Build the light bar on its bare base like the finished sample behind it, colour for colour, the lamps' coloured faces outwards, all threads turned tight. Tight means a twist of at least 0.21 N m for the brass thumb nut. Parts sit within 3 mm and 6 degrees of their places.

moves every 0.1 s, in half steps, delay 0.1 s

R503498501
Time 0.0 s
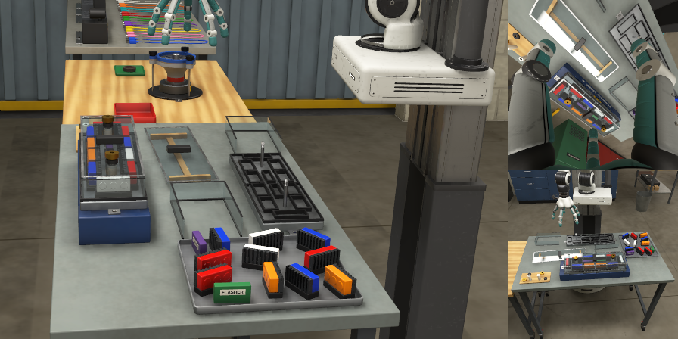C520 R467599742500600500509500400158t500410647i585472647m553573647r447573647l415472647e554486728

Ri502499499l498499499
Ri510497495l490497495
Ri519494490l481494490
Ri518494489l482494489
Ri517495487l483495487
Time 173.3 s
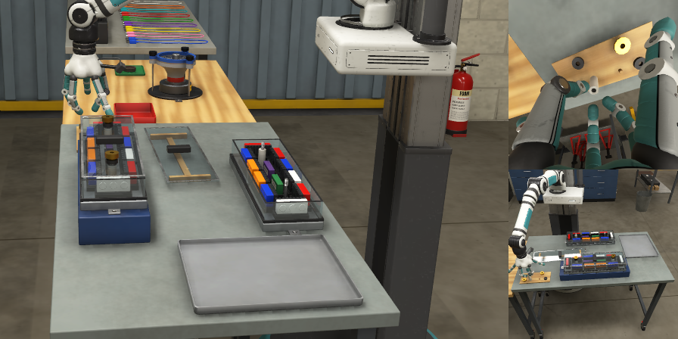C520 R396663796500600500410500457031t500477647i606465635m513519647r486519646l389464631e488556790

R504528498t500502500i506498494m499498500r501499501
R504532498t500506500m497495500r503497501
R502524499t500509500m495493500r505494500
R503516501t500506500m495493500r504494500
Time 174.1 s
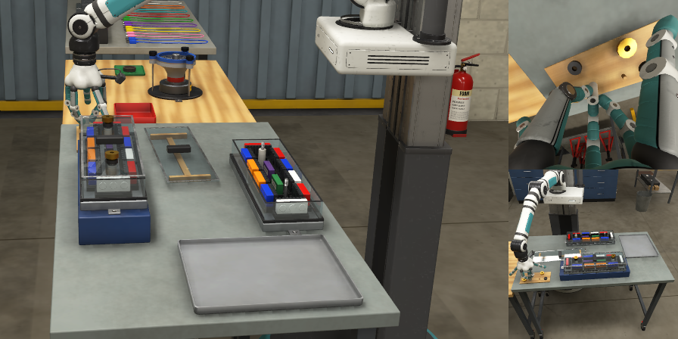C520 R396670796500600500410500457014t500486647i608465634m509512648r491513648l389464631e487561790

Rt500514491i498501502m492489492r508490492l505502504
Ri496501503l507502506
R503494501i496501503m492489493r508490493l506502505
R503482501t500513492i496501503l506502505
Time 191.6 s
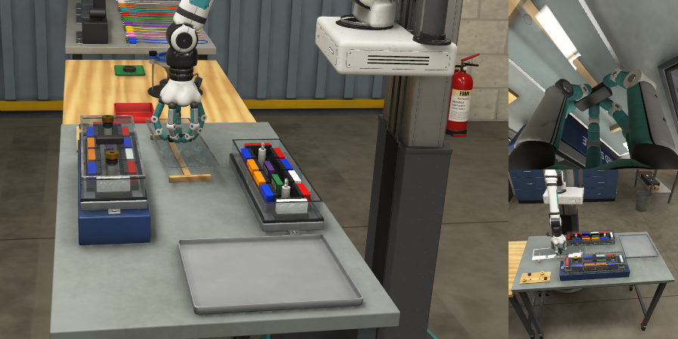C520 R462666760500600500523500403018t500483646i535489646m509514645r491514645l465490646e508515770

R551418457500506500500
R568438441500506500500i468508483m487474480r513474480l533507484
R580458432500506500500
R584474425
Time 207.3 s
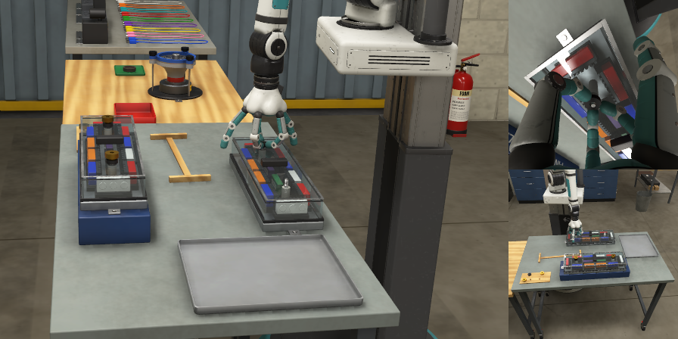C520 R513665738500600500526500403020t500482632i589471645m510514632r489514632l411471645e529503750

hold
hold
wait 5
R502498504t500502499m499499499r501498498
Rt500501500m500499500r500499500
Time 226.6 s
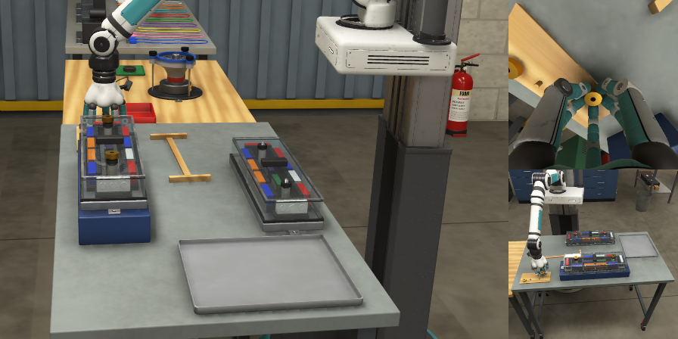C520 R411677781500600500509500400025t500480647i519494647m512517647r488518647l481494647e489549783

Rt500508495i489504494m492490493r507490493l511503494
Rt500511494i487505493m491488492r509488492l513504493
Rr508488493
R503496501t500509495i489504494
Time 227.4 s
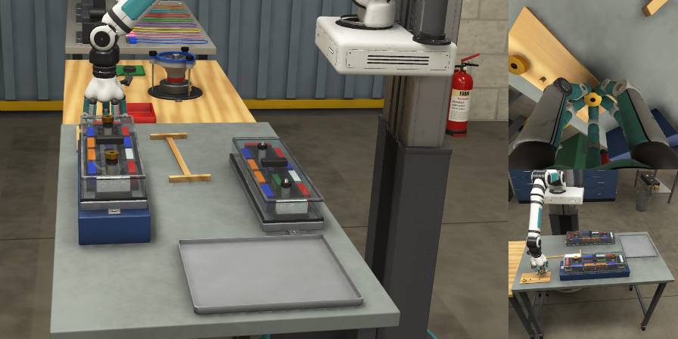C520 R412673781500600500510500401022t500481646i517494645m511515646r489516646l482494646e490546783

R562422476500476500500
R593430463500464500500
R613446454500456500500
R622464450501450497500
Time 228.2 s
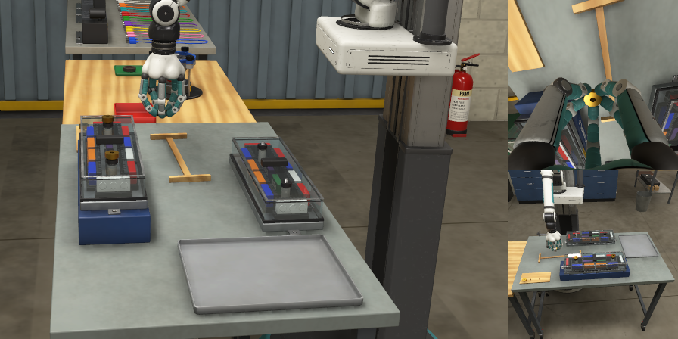C520 R454653763500600500565500424022t500481646i517494645m510515646r489516646l482494646e512509775

R628498448500438500500
R629500450500436500500
R629500450499434498500
R625502451499434498500m493488493r507488493
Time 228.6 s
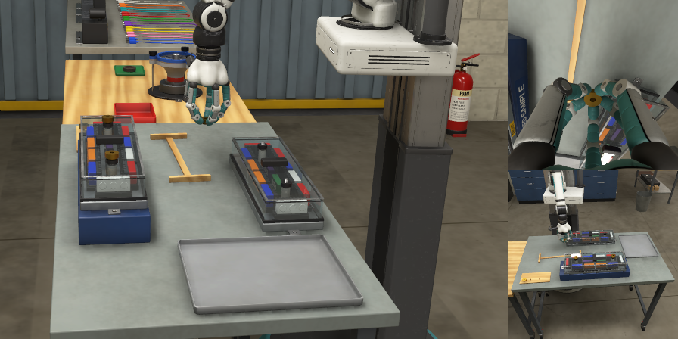C520 R481653752499600501593501462022t500481646i517494645m510515646r489516646l482494646e524500768

R615502453499436498500
R604504458499440498500
R585506466499448498500
R567508474499458498500
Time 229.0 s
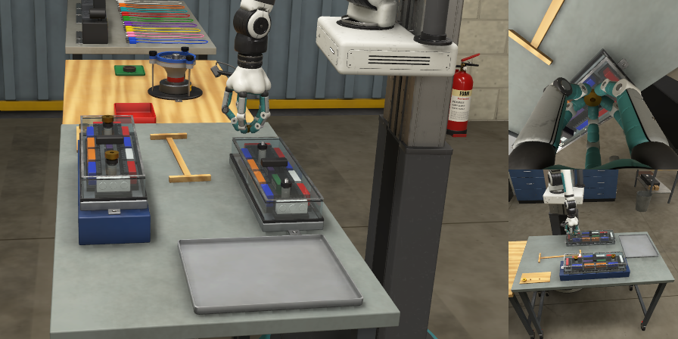C520 R505654742499600501600500508022t500481646i517494645m511515646r489516646l482494646e534496761

R543512484497474499500
R525514492497486499500
R510508498
hold
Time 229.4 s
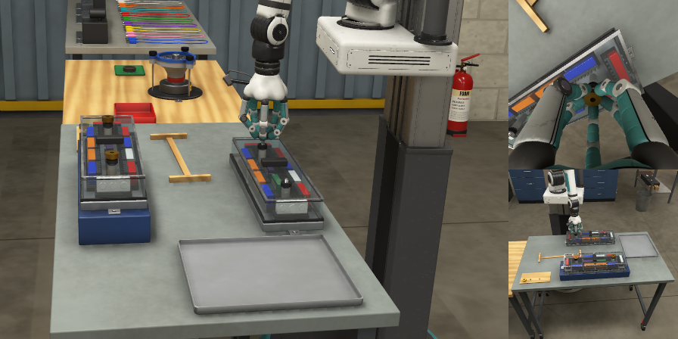C520 R514657738500600500596500526022t500481646i517494645m511515646r489516646l482494646e536496756

R501498502500500500500
hold
Ri490505494r506487493
hold
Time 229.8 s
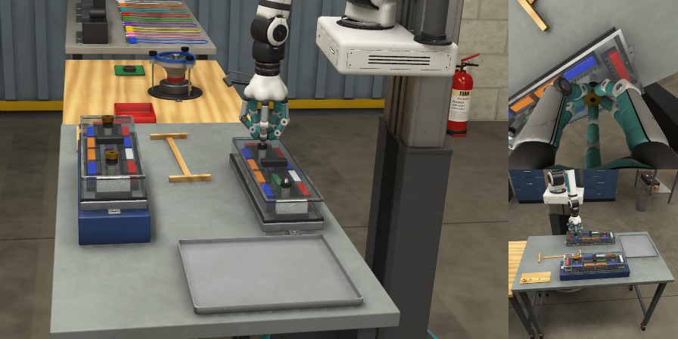C520 R513657738500600500596500527022t500481646i517494645m511515646r488516646l482494646e536496755

R500500504
R500502504
R499504503
R501504502
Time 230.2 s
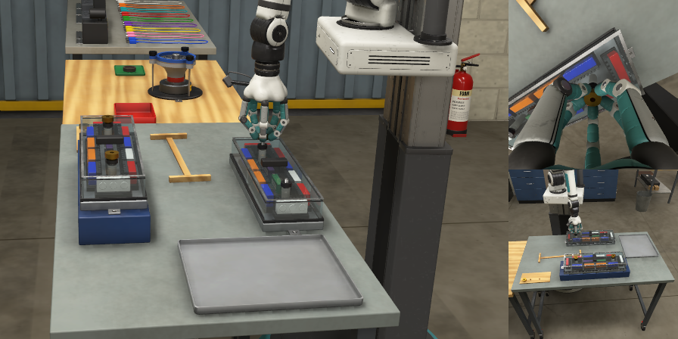C520 R513658739500600500596500526022t500481646i517494645m511515645r488516646l482494646e536497755

R501506502
R501508502
R501508502
R501498502
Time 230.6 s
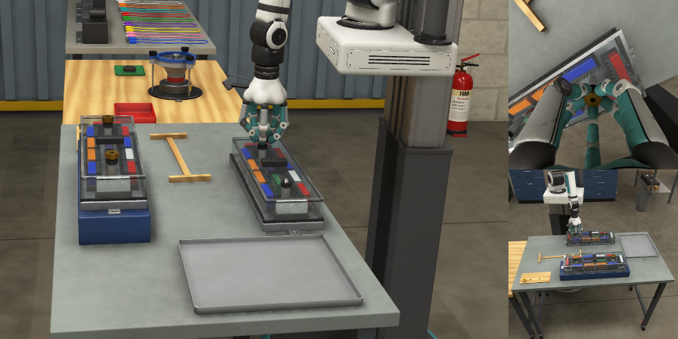C520 R513659739500600500596500526022t500481646i517494645m510515646r488516646l482494646e534498754

hold
hold
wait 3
R501500502500508500500
R501500502500544500500t499511494i488505493m493486491r508486491l514505492
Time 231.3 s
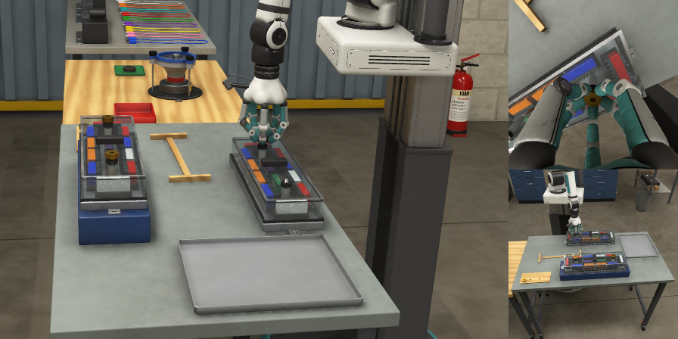C520 R513659739500600500596500526022t500481646i517494645m510515646r488516646l482494646e534498754

R501500502500582500500t499512494m492486491r508485491
R501500502500600500500l515505492
R501500502500602500500
R500500500500604500500
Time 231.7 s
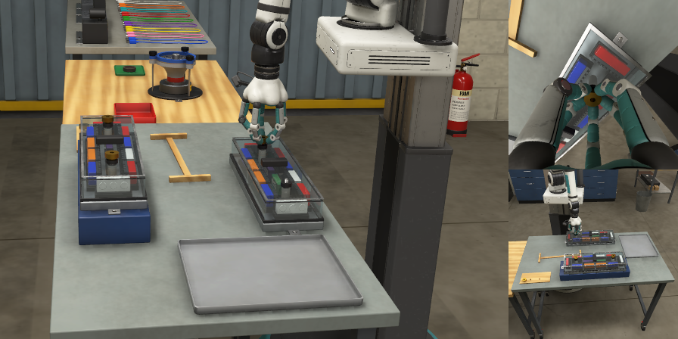C520 R513659739500600500597500476022t500481646i517494645m511515645r488516646l482494645e534498754

R500500500500604500500
R501500502500604500500
R501500502498604501500
R501500502500604500500
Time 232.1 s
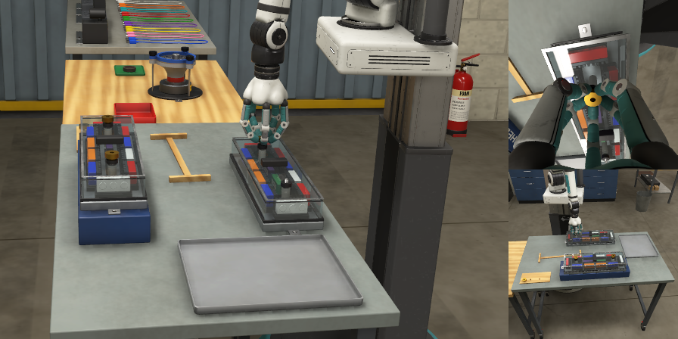C520 R513659738500600500553500415022t500481646i517494645m511514645r489516646l482494645e534498754

R499500503500604500500
R499500503500604500500
R499500503500604500500
R499500503500604500500
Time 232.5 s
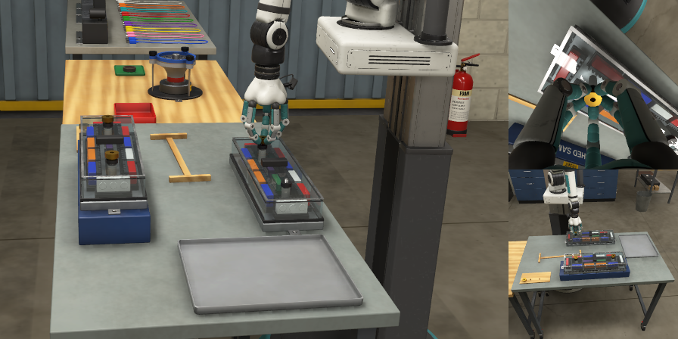C520 R513659738500600500478500402022t500481646i517494645m511514645r489516646l482494645e534498754

R501500502500604500500
R501500502500604500500t499512494i488507493m490487491l514504492
R500500504500604500500
R502500504498604501500
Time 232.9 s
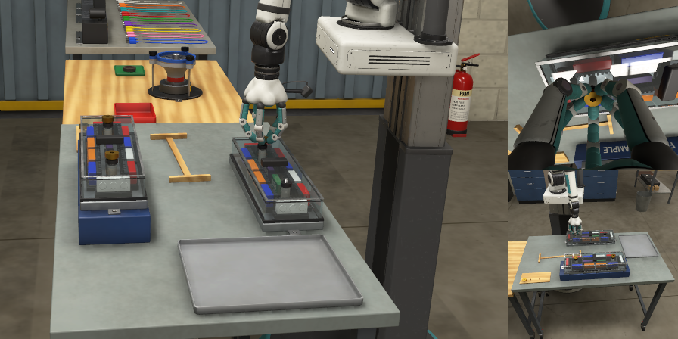C520 R513659738500600500416500446022t500481646i517494645m511514645r489516646l482494645e534498754

R502500504498604501500
R502500504500604500500
R502500504500604500500
R502500504500604500500
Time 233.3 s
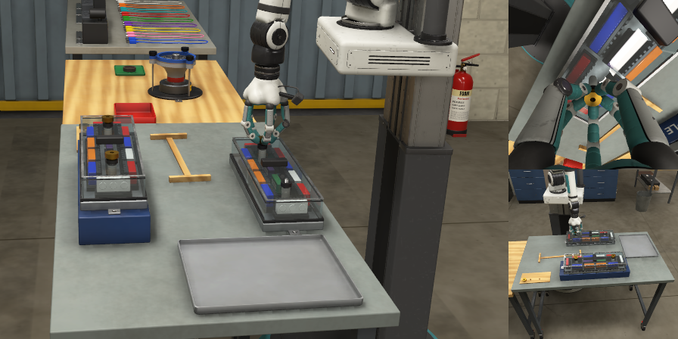C520 R513659738500600500402500520022t500481646i517494645m511515645r489516646l482494645e534498754

R502500504500604500500
R502500504500604500500
R502500504500604500500t499512493r506484491l514504492
R502500504500604500500
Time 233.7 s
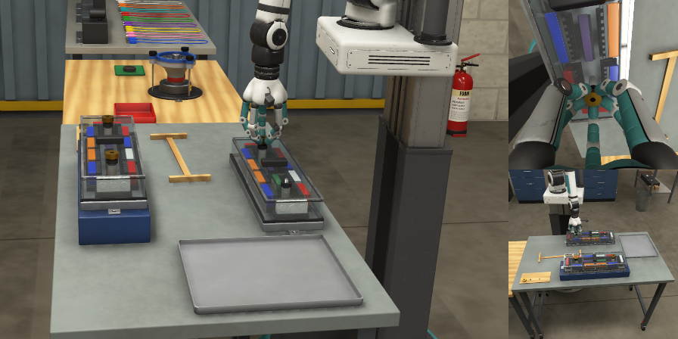C520 R513659738500600500444500583022t500481646i517494645m511514645r489516646l482494645e534498754

R502500504500604500500
R503500503500604500500
R503500501500604500500
R503500501500604500500
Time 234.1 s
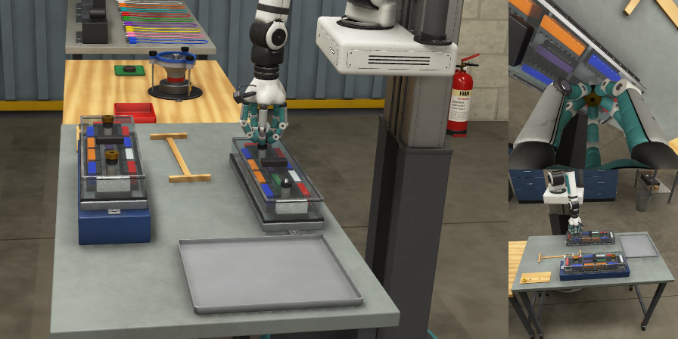C520 R513659738500600500518500598022t500481646i517494645m511515645r488515646l482494645e534498754

R503500501498576501500
R503500501498534501500
R501500502500508500500
hold
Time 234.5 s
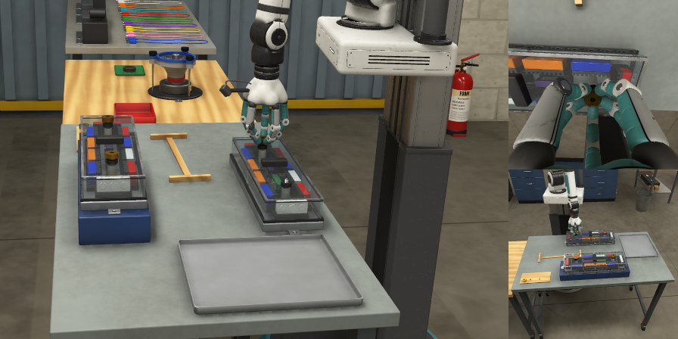C520 R513659738500600500566500575022t500481646i517494645m511515645r488515646l482494645e534498754

hold
R501498502500500500500
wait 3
Rt499512493m492486491r508485490l514505492
Rt500507496i493503496m496492495r504491495l508503496
R503500501500502500500t500501500i499500500m499499500r500499500l501500500
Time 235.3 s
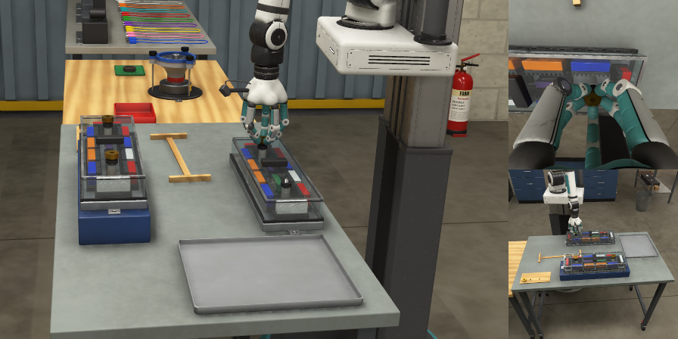C520 R513659738500600500567500574022t500481646i517494645m510515645r488515646l482494646e534498754

R503500501500504500500t500499500i501500500m500501500r499500500l499500500
R503500501500504500500
R503500501500484500500t500499499i501500499m500500499r499500499
R503500501500440500500m500501500r499501500l499499500
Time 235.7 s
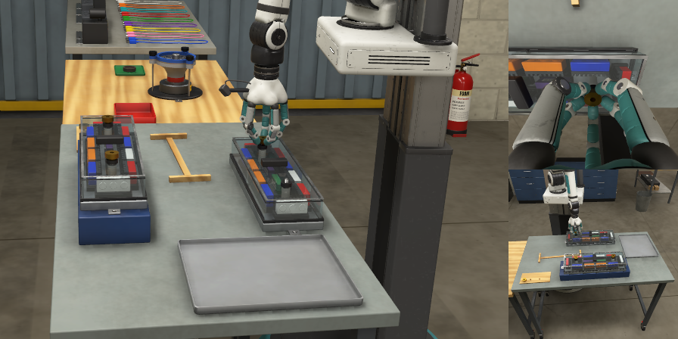C520 R513659738500600500567499574025t500479646i519494646m511516646r487517646l480493646e534498754

R501500502498406501500t500498500i502499500m501501500r499502500l498499500
R501498502498396501500m502501500r499501500
R502498504500394500500m502500499
R503498503500392500500i501500500m501501500r500501500l499500500
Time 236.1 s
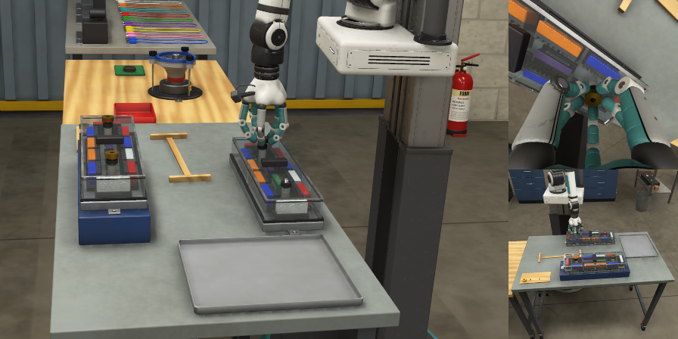C520 R513659738500600500507500600029t500477646i520493645m512518646r486518646l479492646e534498754

R501498502500392500500t500499501i502500501m501502501
R501498502500392500500t500498501m501502501r500502501l498500501
R501498502500394500500i502499501r499501501
R501498502500394500500
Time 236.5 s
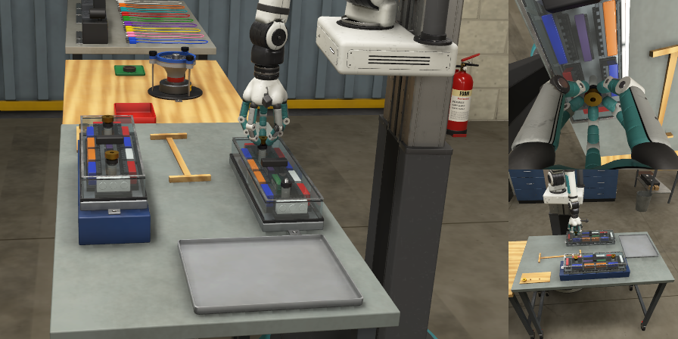C520 R513659738500600500433500574032t500476647i522493646m514519646r486519646l477492646e534498754

R501498502500392500500m501501500
R503498501498392501500i501500500
R503500501498394501500r500501500
R502500504500394500500
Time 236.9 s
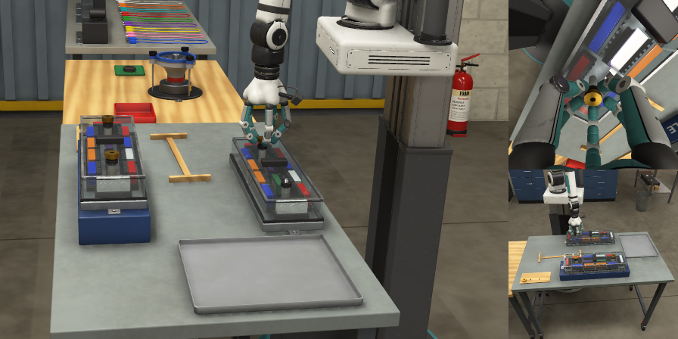C520 R513659738500600500400500503033t500475647i523492646m514520646r485519647l477492647e534498754

R502498504502392499500
R501498502500392500500
R501498502500392500500
R501498502500394500500
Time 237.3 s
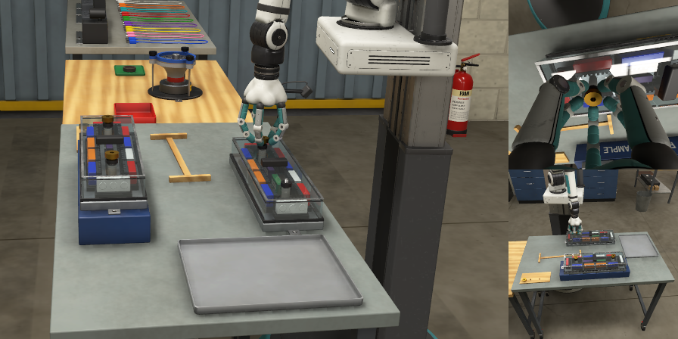C520 R513659738500600500428500430034t500475647i523492646m515520646r485520647l477492647e534498754

R501498502500394500500
R501498502500392500500
R503498503500392500500
R503498501500394500500
